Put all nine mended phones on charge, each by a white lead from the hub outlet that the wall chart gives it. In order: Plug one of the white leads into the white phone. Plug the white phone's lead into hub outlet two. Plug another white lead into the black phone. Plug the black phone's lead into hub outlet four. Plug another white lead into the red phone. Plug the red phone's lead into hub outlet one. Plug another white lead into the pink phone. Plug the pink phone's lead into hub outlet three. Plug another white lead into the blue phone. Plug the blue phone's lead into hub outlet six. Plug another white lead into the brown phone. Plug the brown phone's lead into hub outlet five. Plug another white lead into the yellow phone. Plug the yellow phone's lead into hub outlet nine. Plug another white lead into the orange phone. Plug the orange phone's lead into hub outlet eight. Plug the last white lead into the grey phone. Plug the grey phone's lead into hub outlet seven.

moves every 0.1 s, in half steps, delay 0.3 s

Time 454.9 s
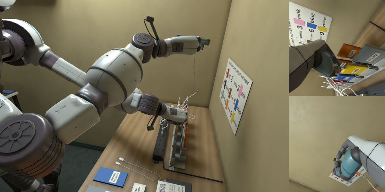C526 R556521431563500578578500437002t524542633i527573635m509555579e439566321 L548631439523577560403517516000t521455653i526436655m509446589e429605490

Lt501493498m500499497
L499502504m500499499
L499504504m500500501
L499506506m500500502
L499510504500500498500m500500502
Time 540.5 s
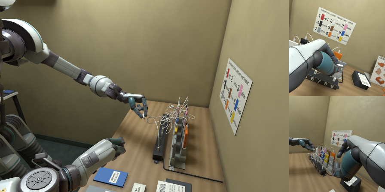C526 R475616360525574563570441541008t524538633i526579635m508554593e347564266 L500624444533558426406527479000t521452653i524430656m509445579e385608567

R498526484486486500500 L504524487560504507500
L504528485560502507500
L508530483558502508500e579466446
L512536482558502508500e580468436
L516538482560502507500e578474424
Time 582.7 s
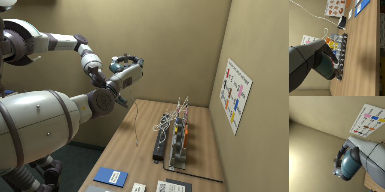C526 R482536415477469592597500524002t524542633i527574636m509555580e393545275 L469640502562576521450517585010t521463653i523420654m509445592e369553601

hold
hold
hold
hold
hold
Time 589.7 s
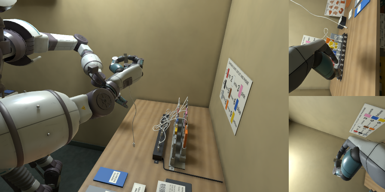C526 R482536415477469592597500524002t524542633i527574636m509555580e393545275 L469640502562576521450517585010t521463653i523420654m509445592e369553601

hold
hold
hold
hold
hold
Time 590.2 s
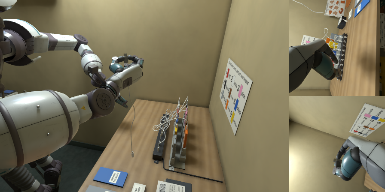C526 R482536415477469592597500524002t524542633i527574636m509555580e393545275 L469640502562576521450517585010t521463653i523420654m509445592e369553601

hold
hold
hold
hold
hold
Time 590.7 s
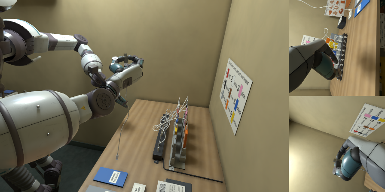C526 R482536415477469592597500524002t524542633i527574636m509555580e393545275 L469640502562576521450517585010t521463653i523420654m509445592e369553601

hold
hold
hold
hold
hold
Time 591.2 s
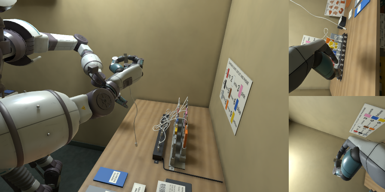C526 R482536415477469592597500524002t524542633i527574636m509555580e393545275 L469640502562576521450517585010t521463653i523420654m509445592e369553601

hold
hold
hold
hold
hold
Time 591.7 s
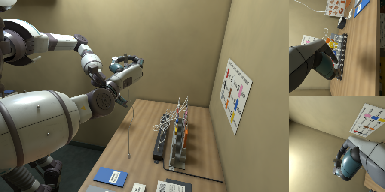C526 R482536415477469592597500524002t524542633i527574636m509555580e393545275 L469640502562576521450517585010t521463653i523420654m509445592e369553601

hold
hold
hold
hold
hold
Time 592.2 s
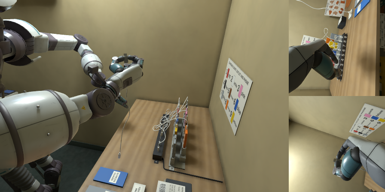C526 R482536415477469592597500524002t524542633i527574636m509555580e393545275 L469640502562576521450517585010t521463653i523420654m509445592e369553601

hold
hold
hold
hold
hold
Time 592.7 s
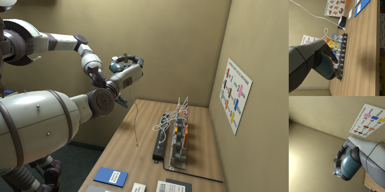C526 R482536415477469592597500524002t524542633i527574636m509555580e393545275 L469640502562576521450517585010t521463653i523420654m509445592e369553601

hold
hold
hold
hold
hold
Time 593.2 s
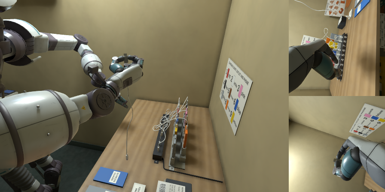C526 R482536415477469592597500524002t524542633i527574636m509555580e393545275 L469640502562576521450517585010t521463653i523420654m509445592e369553601

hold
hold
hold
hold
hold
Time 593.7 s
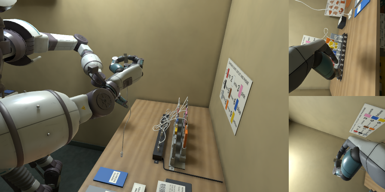C526 R482536415477469592597500524002t524542633i527574636m509555580e393545275 L469640502562576521450517585010t521463653i523420654m509445592e369553601

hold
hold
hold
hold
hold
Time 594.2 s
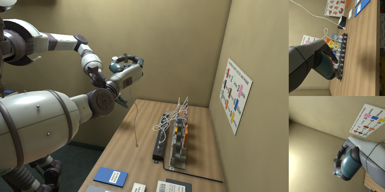C526 R482536415477469592597500524002t524542633i527574636m509555580e393545275 L469640502562576521450517585010t521463653i523420654m509445592e369553601

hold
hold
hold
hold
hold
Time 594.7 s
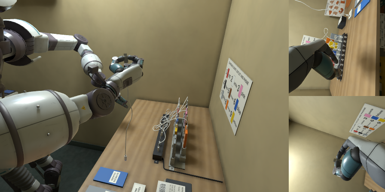C526 R482536415477469592597500524002t524542633i527574636m509555580e393545275 L469640502562576521450517585010t521463653i523420654m509445592e369553601

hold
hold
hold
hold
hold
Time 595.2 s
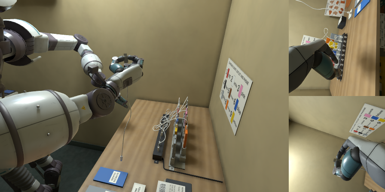C526 R482536415477469592597500524002t524542633i527574636m509555580e393545275 L469640502562576521450517585010t521463653i523420654m509445592e369553601

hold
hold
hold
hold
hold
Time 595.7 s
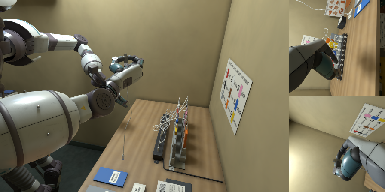C526 R482536415477469592597500524002t524542633i527574636m509555580e393545275 L469640502562576521450517585010t521463653i523420654m509445592e369553601

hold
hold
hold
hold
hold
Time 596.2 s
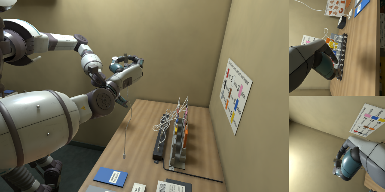C526 R482536415477469592597500524002t524542633i527574636m509555580e393545275 L469640502562576521450517585010t521463653i523420654m509445592e369553601

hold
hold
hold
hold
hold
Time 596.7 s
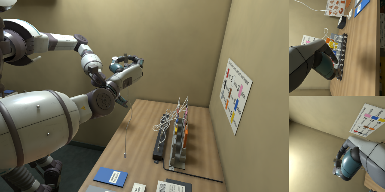C526 R482536415477469592597500524002t524542633i527574636m509555580e393545275 L469640502562576521450517585010t521463653i523420654m509445592e369553601

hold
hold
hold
R499504504
R499510508
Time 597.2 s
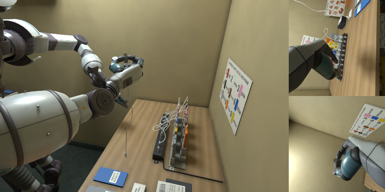C526 R482536415477469592597500524002t524542633i527574636m509555580e393545275 L469640502562576521450517585010t521463653i523420654m509445592e369553601

R498518514
R499524518
R498528525
R496532527
R497532523
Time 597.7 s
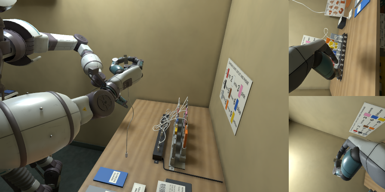C526 R482539417477469592597500524002t524542633i527574636m509555580e395548277 L469640502562576521450517585010t521463653i523420654m509445592e369553601

R498530516 L500500498
R497524510500498500500 L498500486500502500500
R499518504 L496500470
R500514500 L490500447500506500500
R500512500 L487502421500508500500
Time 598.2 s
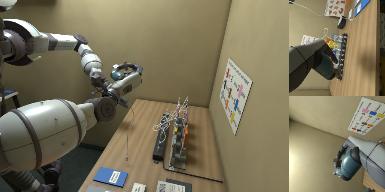C526 R481547423477469592597500524002t524542633i527574636m509555580e399553279 L469640501562576520451517585010t521463653i523420654m509445592e370553601

R502506500 L484502401500510500500e572522465
R502504498 L484500389500512500500e583524458
R502504498 L483500383500514500500e586528449
R500504500 L481502382500514500500e586532441
R500502500 L485504385500512500500e584532435
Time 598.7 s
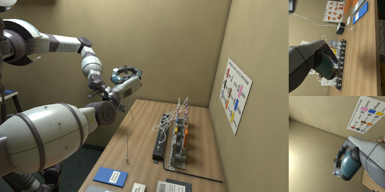C526 R481550423476469592597500525002t524542633i527574636m509555580e399554279 L466640481563576516457517589010t521463653i523420654m509445592e385559594

L490514390500510500500e581536430
R500504500 L503528398500508500500e576544424
L517544407500506500500e566548424
R500502500 L527550421500504500500e552548430
R500500500 L530550439e538542440
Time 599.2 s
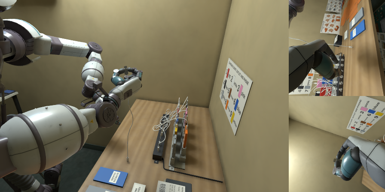C526 R481551423476469592597500525002t524542633i527574636m509555580e399554280 L463642450564576509467517593010t521463653i523420654m509445592e408568575

L523542460e522532458
R498498500 L517522475e513518476
L509510491
L500506498
hold
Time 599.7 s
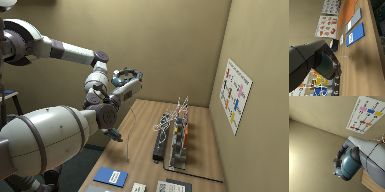C526 R481552423476469592597500525002t524542633i527574636m509555580e399554280 L469655433564576508468516593010t521463653i523420654m509445592e418578561

hold
hold
hold
L502498502
R500500502
hold
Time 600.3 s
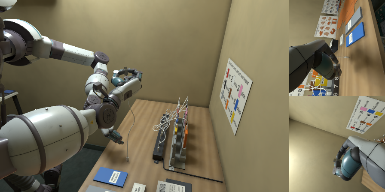C526 R481552423476469592597500525002t524542633i527574636m509555580e399554280 L470656432564576508469517593010t521463653i523420654m509445592e418579560

hold
hold
hold
L503510490498502500500
L505524479494502501500
L509542462490502501500
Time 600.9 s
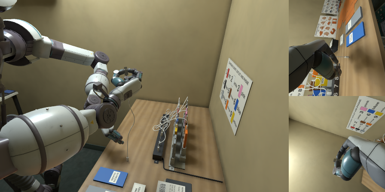C526 R481552423476469592597500525002t524542633i527574636m509555580e399554280 L470655432564576508469517593010t521463653i523420654m509445592e418579561

L513554448488504502500e502550461
L518554441492504501500e509546452
L520546445496502499500e511540450
L523534460
L525524476
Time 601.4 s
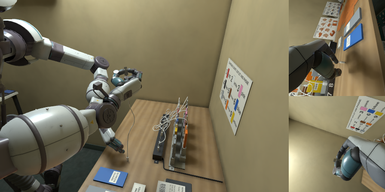C526 R481552423476469592597500525002t524542633i527574636m509555580e399554280 L473667421563578501471523593010t521463653i523420654m509445592e419589552

L527514490498502500500
L524510501
L519506503
L512504502
hold
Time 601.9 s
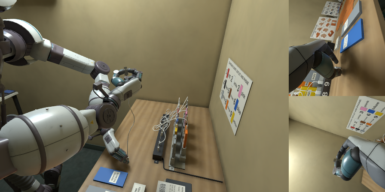C526 R481552423476469592597500525002t524542633i527574636m509555580e399554280 L480673415563577499471524593010t521463653i523420654m509445592e421593545

hold
hold
hold
L496496503498498500500t500498500i500502500
L495492505496498501500t500496500i500503500
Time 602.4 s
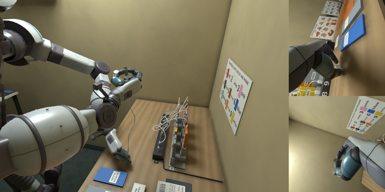C526 R481552423476469592597500525002t524542633i527574636m509555580e399554280 L481673415563577499472524593010t521463653i523420654m509445592e421593545

R500500500 Li500504500
Lt500496500i500504500
Lt500497500i500504500
L500500500t500497500i500504500
Lt500497500i500504500
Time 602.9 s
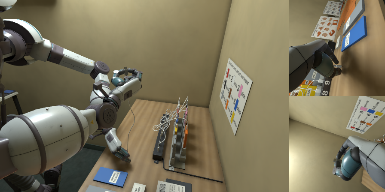C526 R481552423476469592597500525002t524542633i527574636m509555580e399554280 L481672416563578498471526592004t521459653i524424655m509445592e420594546

Lt500497500i501504500
Lt500496500i501504500
Lt500496500i501504500
Lt500499500i500501500
Lt500496498i500505498m500500498
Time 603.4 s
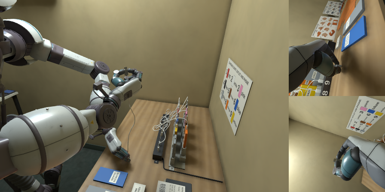C526 R481552423476469592597500525002t524542633i527574636m509555580e399554280 L481672416563578498471526592000t522455653i525430655m509445592e420594546

Lt501492497i501509496m500501496
Lt501491497i502509497
Lt501491497i502509497m500500496
R500498498500502500500 L500498500500498500500t501489497i502510497m500500496
R501492494500508500500 L500486498498494500500t501488497i501512496m500500496
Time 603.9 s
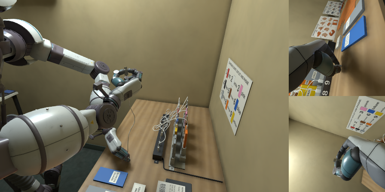C526 R481552423476469592597500525002t524542633i527574636m509555580e399554280 L481672416563578498471526592000t522454653i525431654m509446589e420594546

R502486488500512500500 L500472498498490502500t501488496m500500496e510488497
R503478479500520500500 L500458498501486504500t501488496i502513495m500500496e517480493
R504472473500526500500 L501446496500482502500m500500496e517480491
R506472473500526500500t499503499i501495497 L501442496500480502500
R510468474502526500500t499504499i501494497 L509442493501478504500m500499498
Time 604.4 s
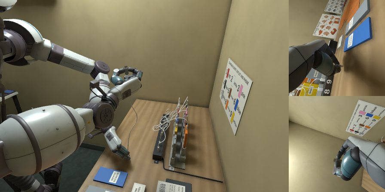C526 R482548420485469594599500516002t524542633i527574636m509555580e395556278 L481667416562578502464526590000t521453653i525431655m509446583e422592546

R517468477502526500500m500500499 L514444488501476504500
R523466476500526500500t501506498i501493497e497470492 L516446488501476504500e527488466
R533458475500528500500t501507497i501493496e505460495 L526442484501472504500e534484455
R553444472500532500500 L546430471501464506500e542486429
R573436471500536500500 L565424460501456508500e547486404
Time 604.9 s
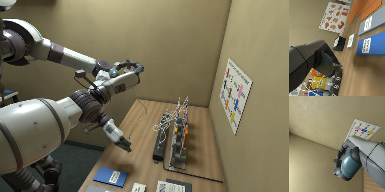C526 R487540413508469595600500491002t523542633i527573635m509555579e390555275 L483651414557581514445525580000t521453653i525432654m509445580e427588540

R585434473500536500500t502508496i502492496 L574424453501452508500e546484388
R592438477500534502500 L580434454501452506500e544482383
R597448486500532502500 L589446459501456506500e538480385
R600462495500530500500i501492496e573478542 L598458466499460506500e529478391
R608476505500528500500e580484551 L609472474499462504500e521478396
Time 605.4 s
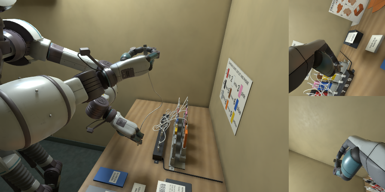C526 R507523406537469588592500461002t523542633i527573635m509555579e399546278 L500633405542584534417520552000t521453653i525432654m509445580e439584515

R607490511500524500500e579494555 L613486484501468504500e516478405
R599502512500520502500 L603502497500474502500e511482424
R582502508502516500500 L589508513500482500500e509474452
R558504508502512500500 L567512531500490498500e506480485
R537506507 L549514543500496498500e502494514
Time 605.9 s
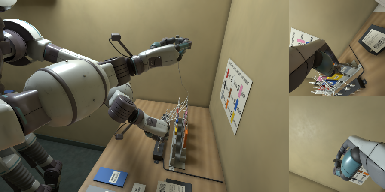C526 R536518406555470578581500442002t524542633i527573635m509555579e418544291 L527627400523586545403514522000t521453653i525432654m509445580e444578488

R525508506 L532514552e501502532
R521506503t501506497i501494497 L522504553498500498500
R518504501t501504498i500497498 L517498546
R514508500 L511498537
R508506499 L506498525
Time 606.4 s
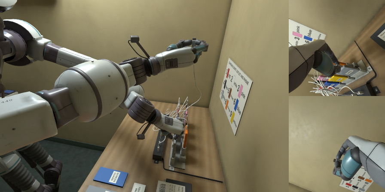C526 R547519408559469575578500438002t524542633i527573635m509555579e425545298 L539630412520586546402514517000t521453653i525432654m509445580e445576491

R504500499m500500501 L504498514
R502500500
hold
hold
hold
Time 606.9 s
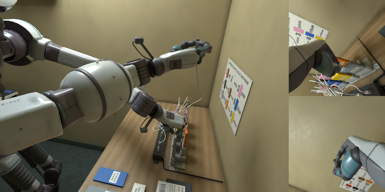C526 R549520408559469574578500438002t524542633i527573635m509555580e426546299 L541630418521587545403514517000t521453653i525432654m509445580e445576497

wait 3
L500504498500496498500
L499508496499490496500
L501512496499488494500t503487496m500499499
L502512498499490494500
L502508500498494498500
L505506503
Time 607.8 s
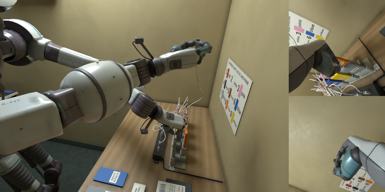C526 R549520408559469574578500438002t524542633i527573635m509555580e426546299 L541631417520587546402516512000t521453653i525432654m509445579e445577494

L505504507498500500500
L505506505
L505504505
L503504504
L501502504502500500500
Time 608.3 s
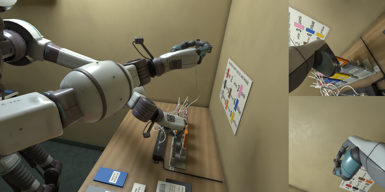C526 R549520408559469574578500438002t524542633i527573635m509555580e426546299 L542633418519587545402518508000t522453653i525432654m509444579e444578493

L500502500506500497500
L499504496516500496500e505490479
L497506490523500495500
L496508488525500492500
L496508488523500493500
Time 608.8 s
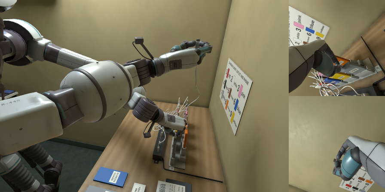C526 R549520408559469574578500438002t524542633i527574635m509555580e426546299 L542634419521585548402519509000t522453653i525432654m509444579e445578491

L497506494516500496500
hold
hold
hold
hold
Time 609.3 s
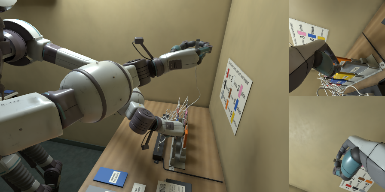C526 R549520407559469574578500438002t524542633i527574635m509555580e426546299 L542634417525574563403522513000t521453653i525431655m509444579e445577484

hold
L500504500t502487496i502514495
L498504500500498502500
L496506499500498500500i502515495
L495508497
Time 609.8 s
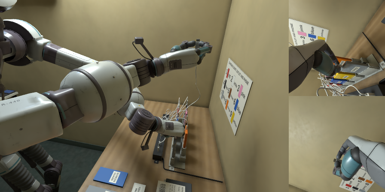C526 R549520408559469574578500438002t524542633i527574635m509555580e426546299 L542634417525574563403522513000t521453653i525431655m509444579e445577484

L497508496498498498500
L499508496
L500510498
L500510502500500500500
hold
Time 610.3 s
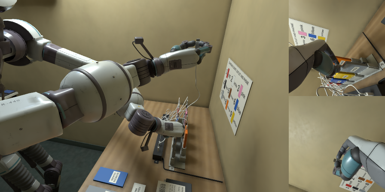C526 R549520408559469574578500438002t524542633i527574635m509555580e426546299 L541634416525574563403523511000t520452652i524431655m509444579e445577483

hold
Lt505488496i503516494
hold
L500508500500498500500t505486495i503517493
L500510500500496498500t505485495i503519493
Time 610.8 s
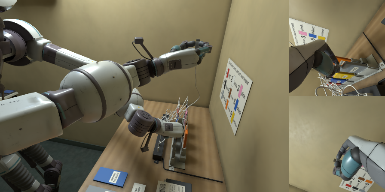C526 R549520408559469574578500438002t524542633i527574635m509555580e426546299 L541635416525573563403523511000t520452652i524431655m509444579e444578483

L500512500498494498500t505484495
L498514500498496498500
L498516500500496498500
L500516500500498498500
L500514500498498498500
